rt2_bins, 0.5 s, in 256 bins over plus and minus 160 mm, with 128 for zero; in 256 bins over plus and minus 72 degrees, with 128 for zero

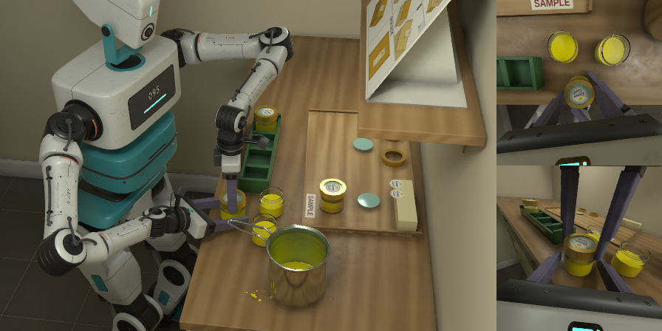R 368 12 22, 41 84 -34, 90 -44 0, 88. L 366 11 69, 0 0 -100, 48 -88 0, 70. Base. Camera 1087 -1220 1290, -38 69 -61, 88 47 -1

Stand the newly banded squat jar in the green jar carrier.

0 128 128 128 128 128 128 80 128 130 158 128 128 129 134 128 128 128
